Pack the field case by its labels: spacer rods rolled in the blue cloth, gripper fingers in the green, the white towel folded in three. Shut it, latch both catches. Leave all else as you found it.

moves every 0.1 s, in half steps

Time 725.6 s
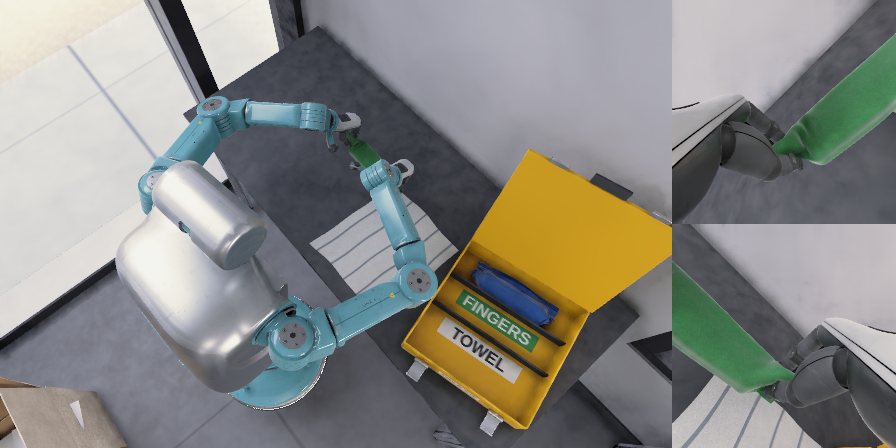C567 R530801409500600500574500567000t516535626i521549625m506549626e530758323 L496800448501600500421501439000t517462625i521447626m506454625e404764447

R513490457498496500500 L509490452498496502500
R515490457500494500500 L509490452500496500500
R515490457 L509488452500494500500
R515490457498496500500e517490455 L509488452500494500500
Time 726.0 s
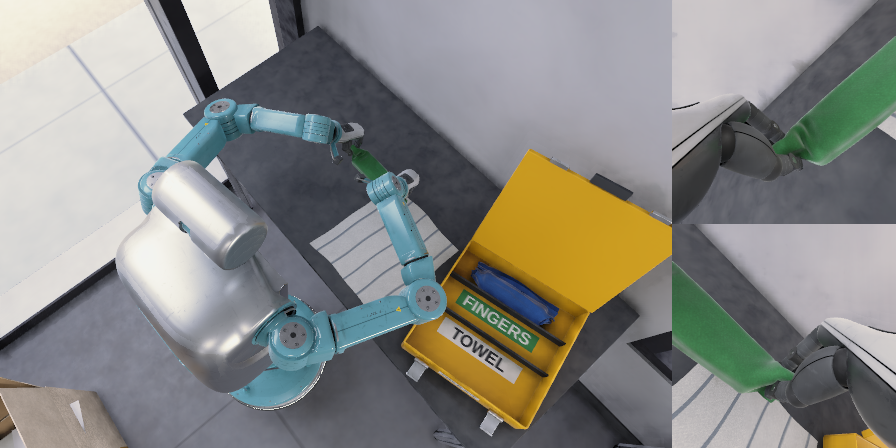C567 R533798400500600500572500569000t516535626i521549625m506549626e534758313 L498798437500600500423500436000t517462625i521447626m506454625e409765445

R515490457498494500500e517488455 L509490452500496500500
R515488457e515490455 L509492452500496500500
R513490457500496502500 L509490450500496500500
R515488457500496500500 L509488452500496500500
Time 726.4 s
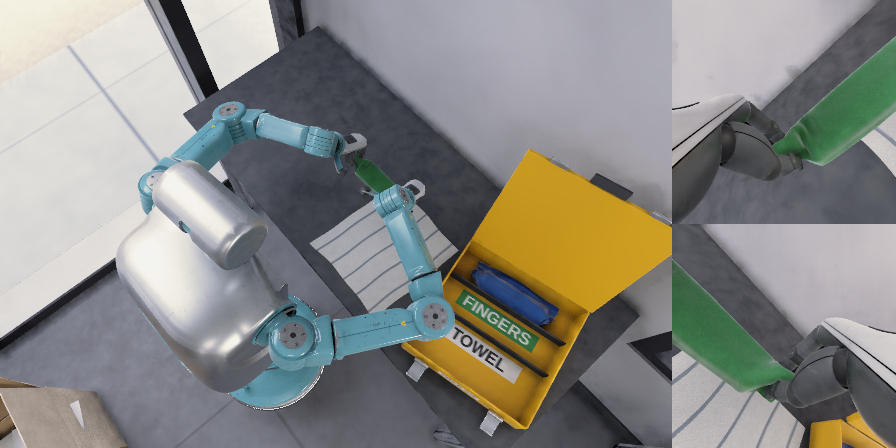C567 R536796390500600500570500572000t516535626i521549625m506549626e537756303 L499796427501600500425500434000t517462625i521447626m506454625e415765442

R513490457500494500500 L509490452500496500500
R513490457 L509490452500496500500e533492484
R515490457498496500500 L509488452500494500500
R515488457498496500500 L509488452
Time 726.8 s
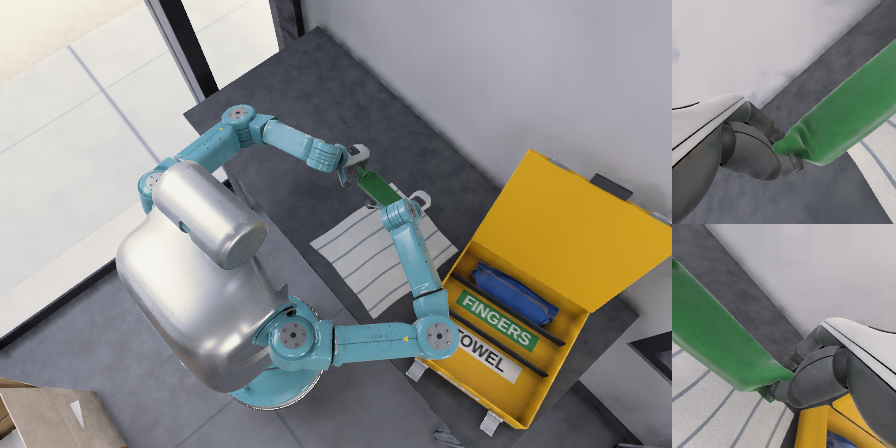C567 R539794381500600500567500574000t516535626i521549625m506549626e538755293 L501794416501600500428501431000t517462625i521447626m506454625e422764438

R515488457500494500500 L509490452500496500500
R515490457500494502500 L509490452500496500500
R515490457500496502500 L509488450500496500500e533482478
R515490457500496500500 L509488450500494502500e533468482
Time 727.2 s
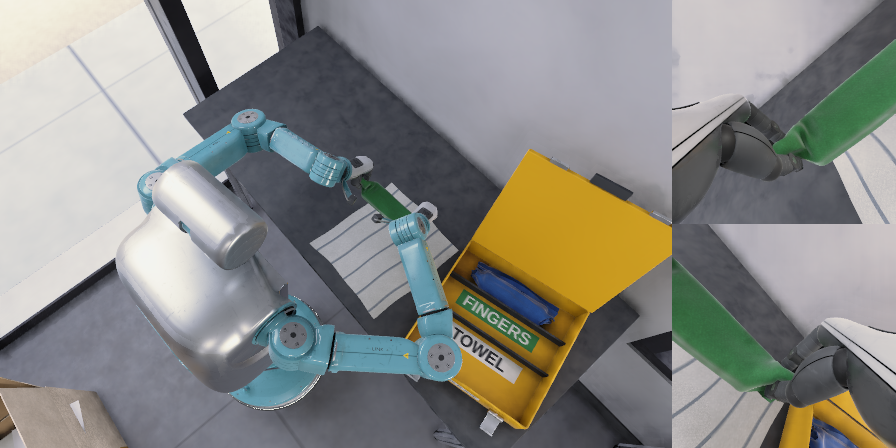C567 R542792372500600500565500576000t516535626i521549625m506549626e538753282 L503791406501600500430501429000t517462625i521447626m506454625e429762434

R513488457500496500500 L509490452e533464482
R512490461500496500500 L508492458500496500500e527466486
R512492467500496500500 L506492464e523466485
R508494474 L504492472498498500500e517474489
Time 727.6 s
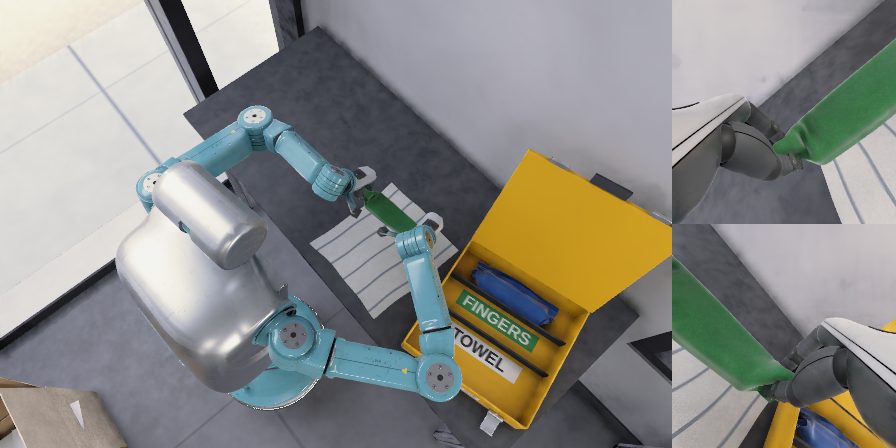C567 R544790364500600500562500578000t516535626i521549625m506549626e537752272 L504790398500600500432501427000t517462625i521447626m506454625e435755430

R505494482500498500500 L503494480498498500500e513480491
hold
R502498498
L500500500
R500500500
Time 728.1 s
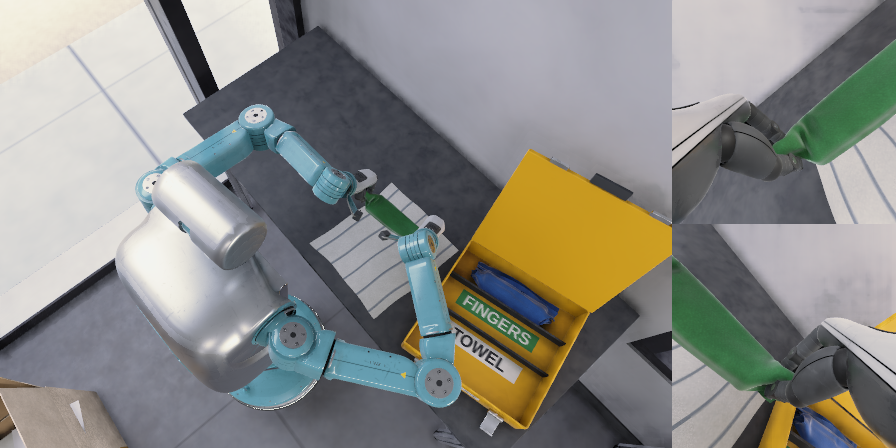C567 R545789362500600500562500579000t516535626i521549625m506549626e537751270 L505789395500600500433500426000t517462625i521447626m506454625e437752429

hold
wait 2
B500499500
hold
B500499500
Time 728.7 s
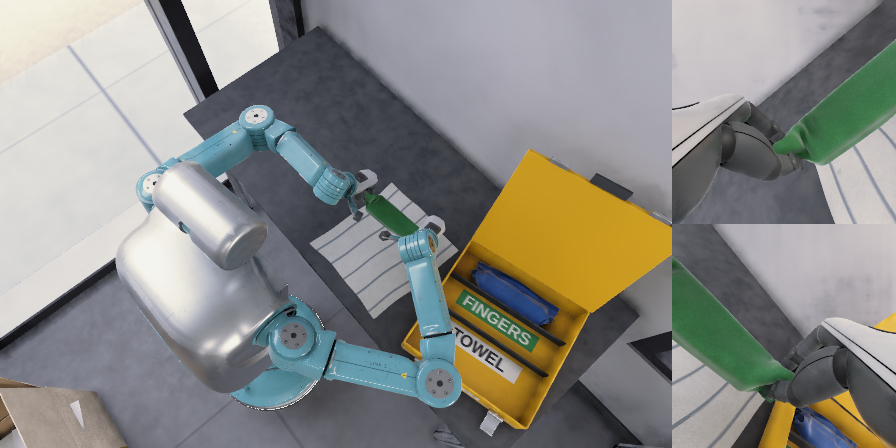C567 R545789362500600500562500579000t516535626i521549625m506549626e537751270 L505789395500600500432500426000t517462625i521447626m506454625e437752428

B500499500
B499498500
B499497500
B500497501
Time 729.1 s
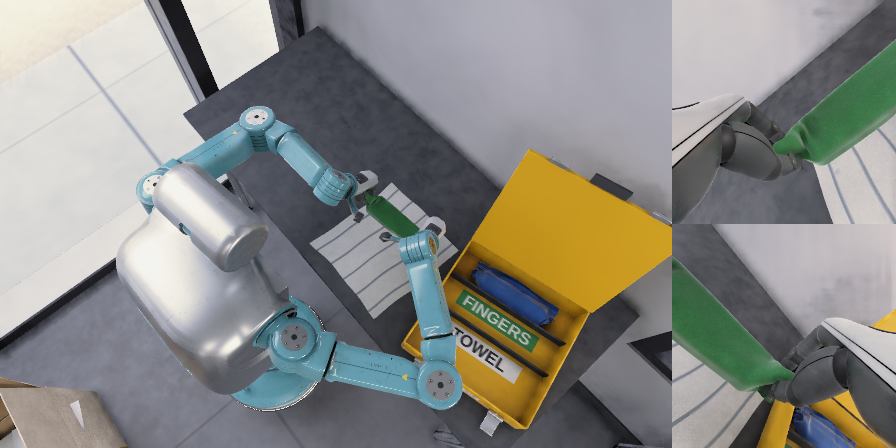C567 R545789361500600500562500579000t516535626i521549625m506549626e537751269 L506789394500600500432500426000t517462625i521447626m506454625e437752428

B500497501
B500497500
B499497500
B499497500
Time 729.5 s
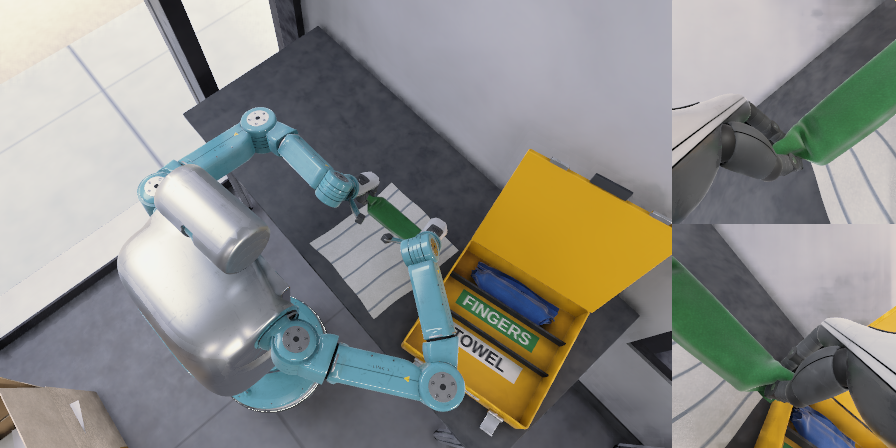C567 R546789360500600500562500579000t516535626i521549625m506549626e538751268 L506789393500600500433500426000t517462625i521447626m506454625e438752427

B499496500
B500495500
B500495501
B499496501
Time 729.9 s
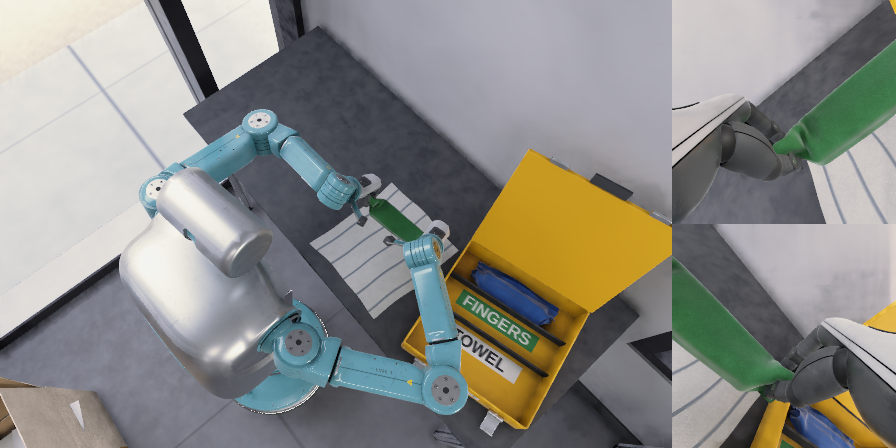C567 R547789359500600500562500579000t516535626i521549625m506549626e539751267 L508789392500600500433500426000t517462625i521447626m506454625e439752425

B499496500
B499495500
B499495501
B499495501
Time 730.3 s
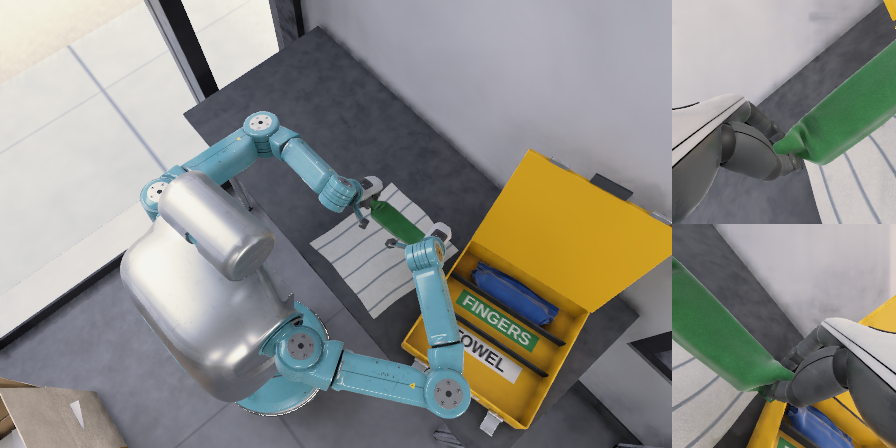C567 R548789357500600500561500579000t516535626i521549625m506549626e540751265 L508789390500600500433500426000t517462625i521447626m506454625e440752423

B500495500
B500494500
B499494500
B499495501
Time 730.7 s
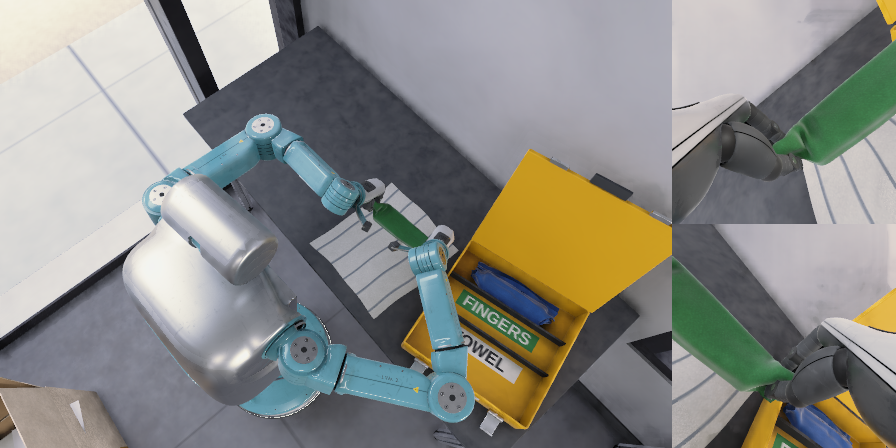C567 R550790355500600500561500579000t516535626i521549625m506549626e542751263 L510789388500600500433500426000t517462625i521447626m506454625e441752421

B499495501
B499495500
B499495500
B499495500
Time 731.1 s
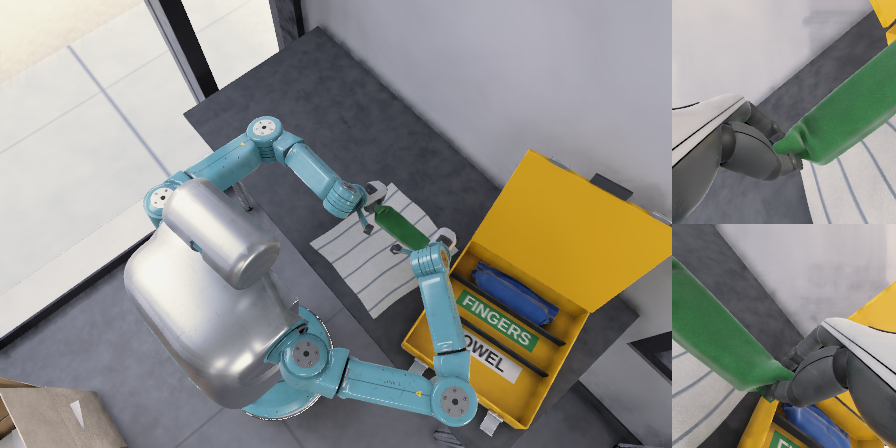C567 R551789353500600500561500579000t516535626i521549625m506549626e543751261 L511789386500600500433500426000t517462625i521447626m506454625e442752419

B500496501
B500496501
B499496500
B499496500
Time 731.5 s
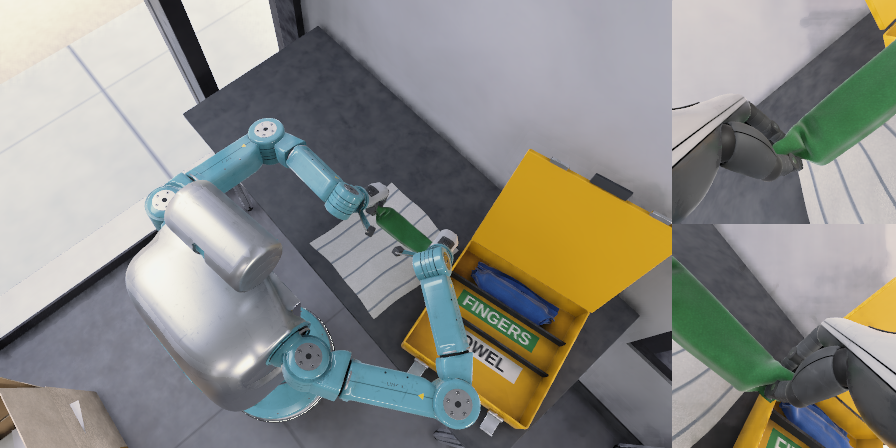C567 R552789352500600500561500579000t516535626i521549625m506549626e544751260 L512789385500600500433500426000t517462625i521447626m506454625e443752418

B499496500
B500496500
B500497500
B500497501
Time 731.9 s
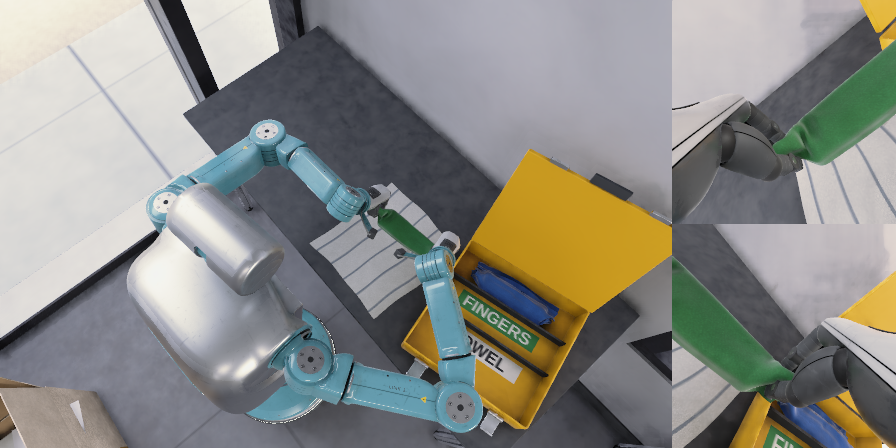C567 R553789351500600500561500579000t516535626i521549625m506549626e545751259 L513789384500600500433500426000t517462625i521447626m506454625e444752417

B499497501
hold
B500498500
hold
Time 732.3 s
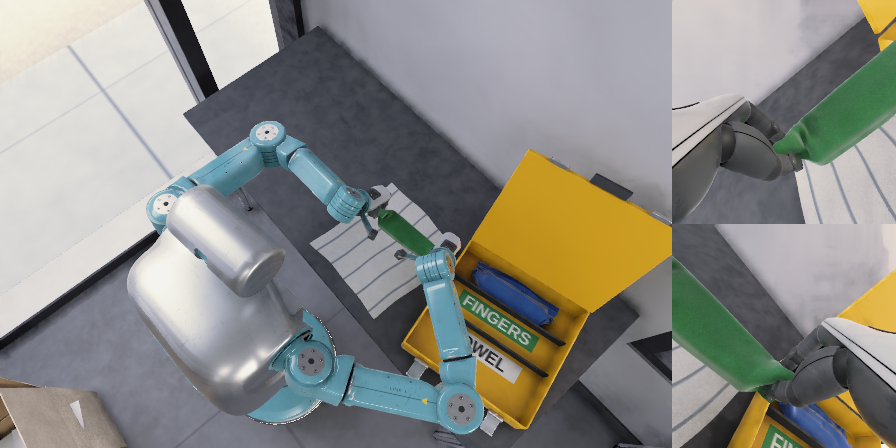C567 R553789350500600500561500579000t516535626i521549625m506549626e546751258 L513789383500600500433500426000t517462625i521447626m506454625e445752416

B500499500
hold
hold
B500499500
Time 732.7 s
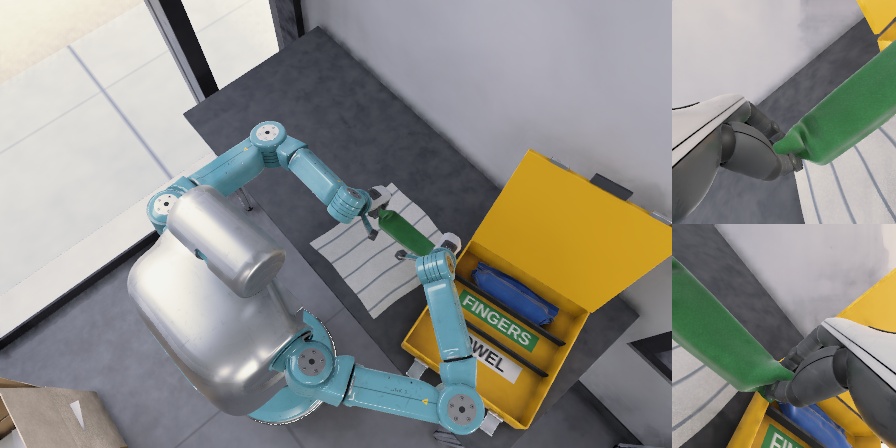C567 R553789350500600500561500579000t516535626i521549625m506549626e546751258 L513789383500600500433500426000t517462625i521447626m506454625e445752416

hold
hold
B500499500
hold
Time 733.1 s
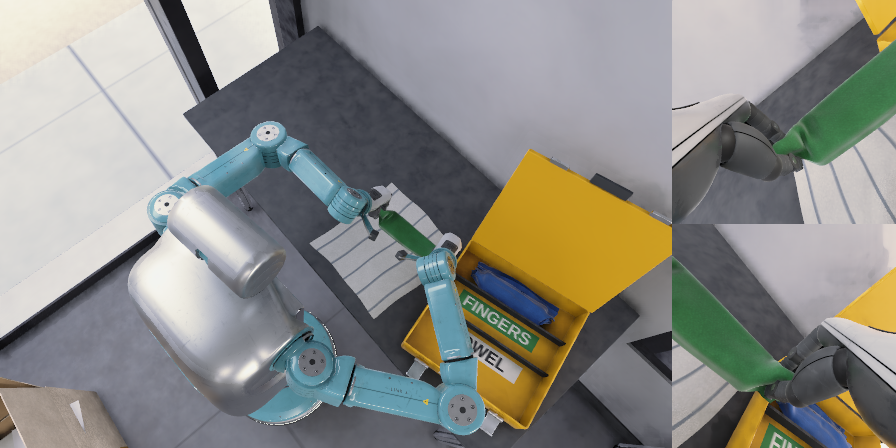C567 R554789350500600500561500579000t516535626i521549625m506549626e547751258 L514789383500600500433500426000t517462625i521447626m506454625e445752415

B499498500
B499497500
B500497500
B500497500
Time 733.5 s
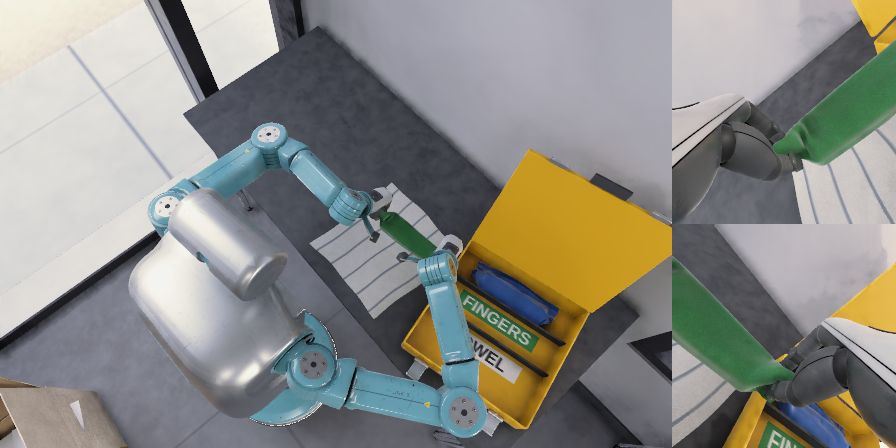C567 R554789349500600500561500579000t516535626i521549625m506549626e547751257 L514789381500600500433500426000t517462625i521447626m506454625e446752414

B499497501
B499497501
B500496500
B500496500
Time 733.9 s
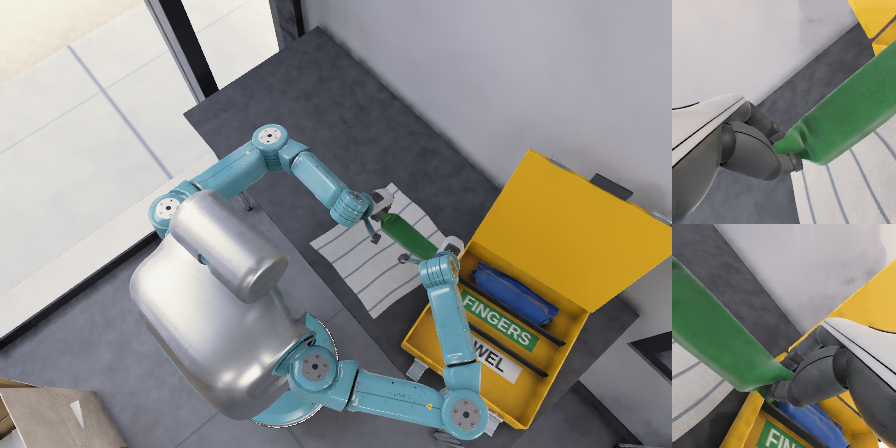C567 R555789347500600500561500579000t516535626i521549625m506549626e548751255 L515789380500600500433500426000t517462625i521447626m506454625e447752413

B499496500
B499496500
B499495501
B499495501
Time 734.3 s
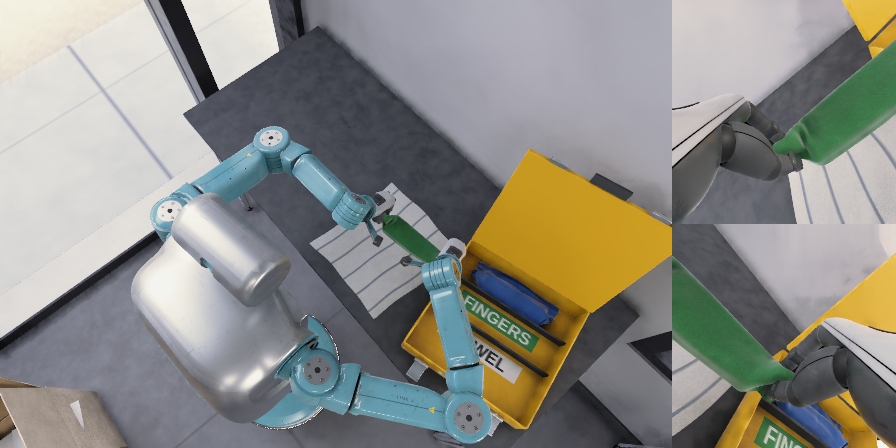C567 R556789346500600500561500579000t516535626i521549625m506549626e549751254 L516789379500600500433500425000t517462625i521447626m506454625e447752412

B499495500
B500495500
B500495500
B499495501
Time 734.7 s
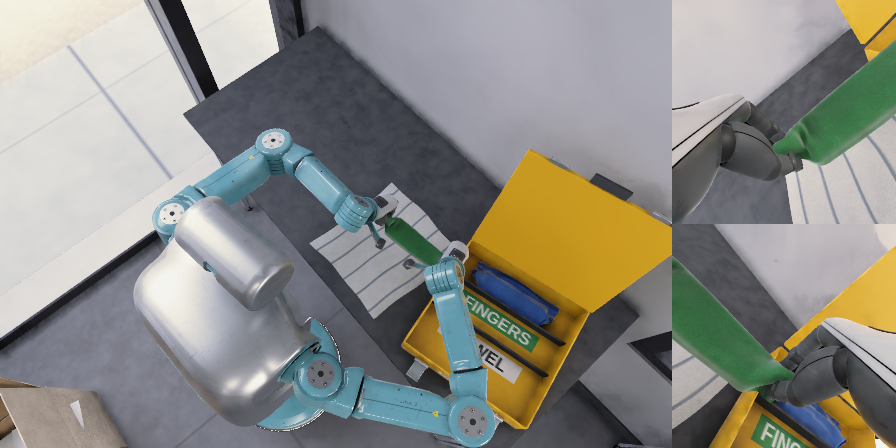C567 R558789344500600500561500579000t516535626i521549625m506549626e551751252 L518789377500600500433500425000t517462625i521447626m506454625e449752410

B499495501
B499495500
B499494500
B499494501
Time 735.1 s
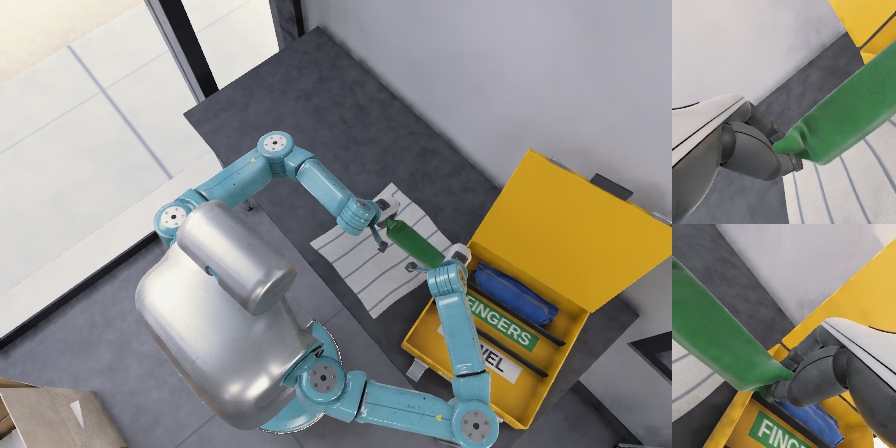C567 R559789342500600500561500580000t516535626i521549625m506549626e552751250 L519789375500600500434500425000t517462625i521447626m506454625e450752408

B500495501
B500496500
B499496500
B499495500
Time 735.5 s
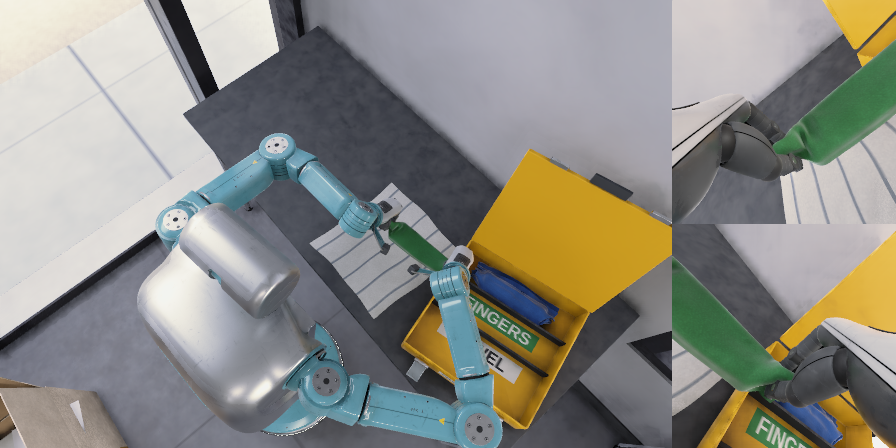C567 R560789341500600500561500580000t516535626i521549625m506549626e553751249 L520789374500600500434500425000t517462625i521447626m506454625e451752406

B499495500
B499496501
B500496501
B500496500
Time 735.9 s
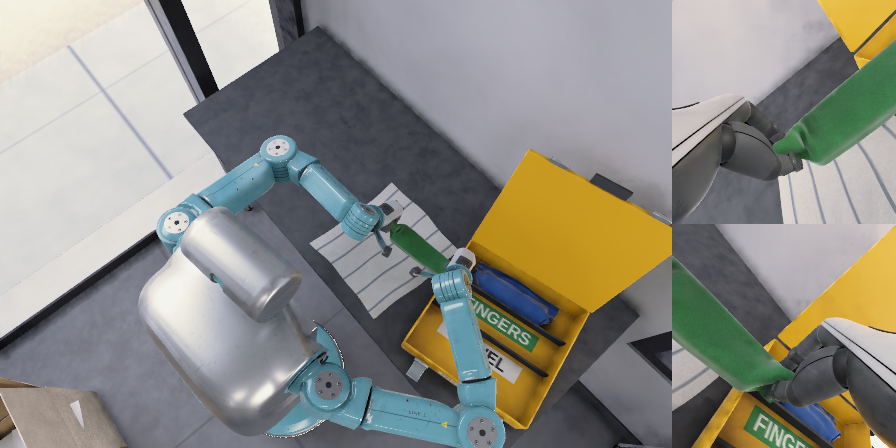C567 R561789340500600500560500580000t516535626i521549625m506549626e555751248 L521789372500600500434500425000t517462625i521447626m506454625e452752404

B499497500
B499497500
B500497500
B500497500
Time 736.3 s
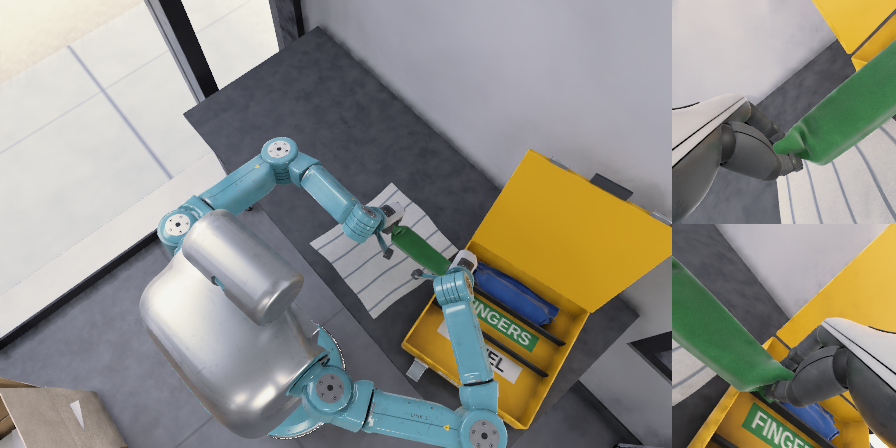C567 R562789338500600500560500580000t516535626i521549625m506549626e555751246 L522789371500600500434500425000t517462625i521447626m506454625e453752403

hold
B500499500
B500499500
hold
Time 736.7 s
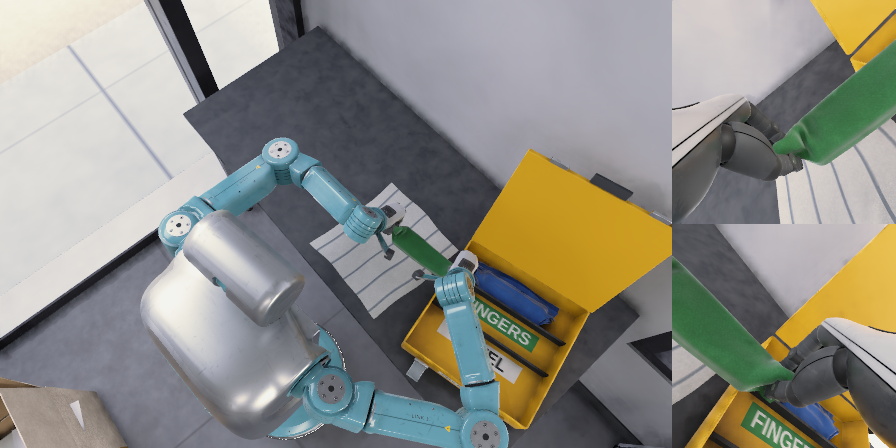C567 R562789338500600500560500580000t516535626i521549625m506549626e556751246 L522789371500600500434500425000t517462625i521447626m506454625e453752403

B500499501
hold
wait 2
B499499500
hold
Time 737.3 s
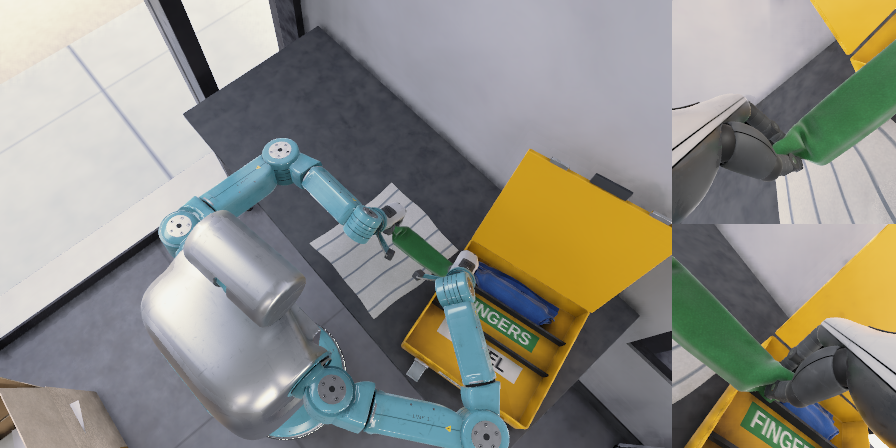C567 R563789338500600500560500580000t516535626i521549625m506549626e556751246 L522789370500600500434500425000t517462625i521447626m506454625e453752402

B500498500
B500497500
hold
B500498500
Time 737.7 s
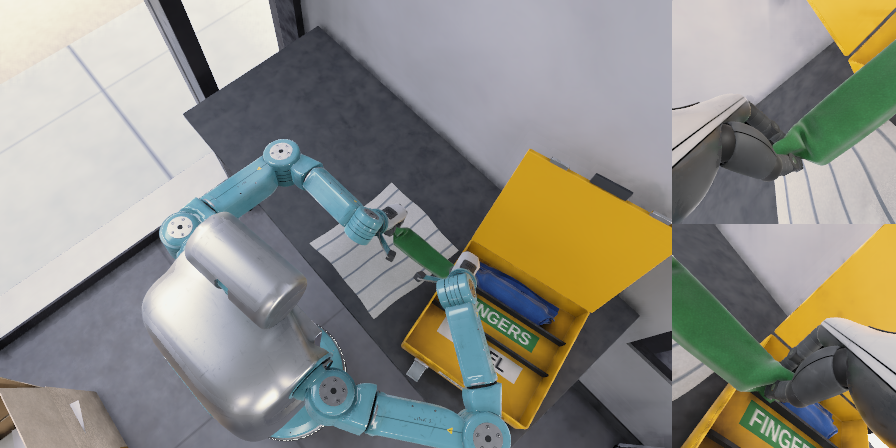C567 R563789337500600500560500580000t516535626i521549625m506549626e557751245 L523789370500600500434500425000t517462625i521447626m506454625e454752402

B499497500
B499496500
B500496500
B500496500
